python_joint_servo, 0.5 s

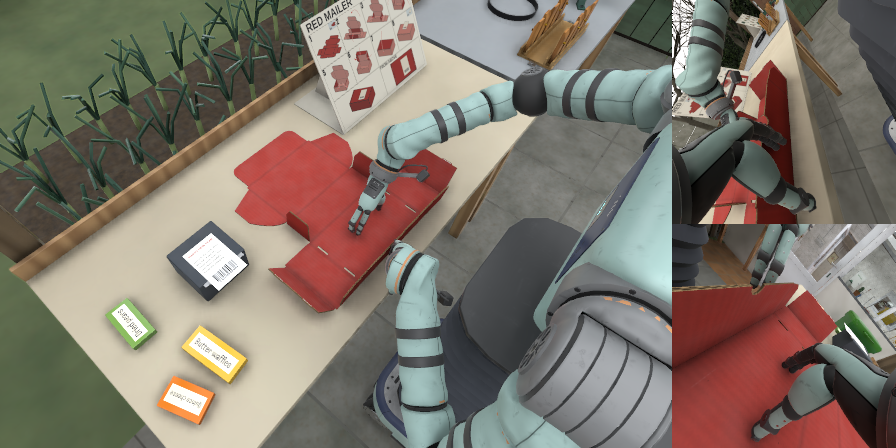R joints 54 30 -71 77 102 -52 -35, 440 -17 15, 0 0 -100, -1 100 0, 77, tips 11 -5 105, 18 83 106, 3 86 105. L joints 1 22 -34 129 48 -92 9, 301 80 63, 11 10 -99, -50 87 4, 71, tips 13 2 104, 18 -81 106, 3 -84 105. Torso joints 305. Base. Camera 166 457 829, 33 -42 -84, -76 -65 3
right.servo_j([0.946, 0.531, -1.240, 1.339, 1.783, -0.909, -0.603])
right.gripper.move(0.077)
right.move_thumb(0.011, -0.005, 0.105)
right.move_index(0.018, 0.083, 0.106)
right.move_middle(0.003, 0.086, 0.105)
left.servo_j([0.025, 0.387, -0.600, 2.253, 0.841, -1.614, 0.165])
left.gripper.move(0.071)
left.move_thumb(0.013, 0.002, 0.104)
left.move_index(0.018, -0.081, 0.106)
left.move_middle(0.003, -0.084, 0.105)
torso.move(0.305)
base.move(0.000, 0.000, 0.000)

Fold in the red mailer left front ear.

right.servo_j([0.905, 0.664, -1.306, 1.676, 1.432, -0.822, -0.275])
right.gripper.move(0.078)
right.move_thumb(0.012, -0.007, 0.104)
right.move_index(0.018, 0.085, 0.105)
left.servo_j([-0.117, 0.321, -0.552, 2.328, 0.687, -1.693, 0.397])
left.gripper.move(0.062)
left.move_thumb(0.013, -0.005, 0.105)
left.move_index(0.018, -0.077, 0.106)
left.move_middle(0.003, -0.080, 0.105)
